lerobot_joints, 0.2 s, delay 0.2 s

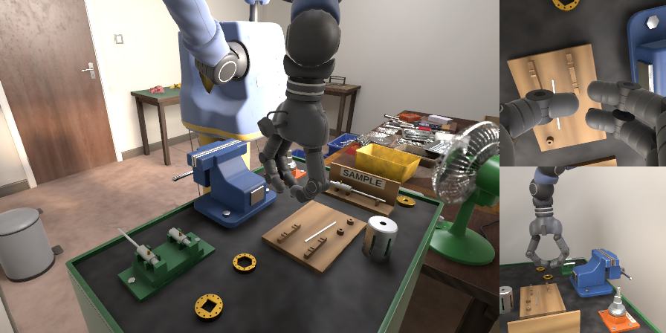R joints -26 136 7 101 -59 36 -40, 673 -606 104, -6 0 -100, -96 27 6, 6, tips 0 -15 159, 15 13 160, -15 14 160. Torso joints 635. Base. Camera 919 -1002 369, -60 68 -42, 75 67 1
{"j1.pos": -25.7, "j2.pos": 135.8, "j3.pos": 6.9, "j4.pos": 101.2, "j5.pos": -58.6, "j6.pos": 36.3, "j7.pos": -40.3, "grip.pos": 4, "thumb_x.pos": 0.0, "thumb_y.pos": -15.3, "thumb_z.pos": 159.0, "index_x.pos": 15.2, "index_y.pos": 13.5, "index_z.pos": 160.0, "middle_x.pos": -15.2, "middle_y.pos": 13.8, "middle_z.pos": 159.8, "t1.pos": 635.4, "forward.pos": 0.0, "left.pos": 0.0, "turn_left.pos": 0.0}

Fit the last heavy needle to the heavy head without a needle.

{"j1.pos": -35.1, "j2.pos": 135.5, "j3.pos": 17.3, "j4.pos": 98.5, "j5.pos": -60.1, "j6.pos": 33.7, "j7.pos": -43.6, "grip.pos": 4, "thumb_x.pos": 0.0, "thumb_y.pos": -15.8, "thumb_z.pos": 158.3, "index_x.pos": 15.2, "index_y.pos": 13.2, "index_z.pos": 159.8, "middle_x.pos": -15.2, "middle_y.pos": 13.9, "middle_z.pos": 159.7, "t1.pos": 635.1, "forward.pos": 0.0, "left.pos": 0.0, "turn_left.pos": 0.0}
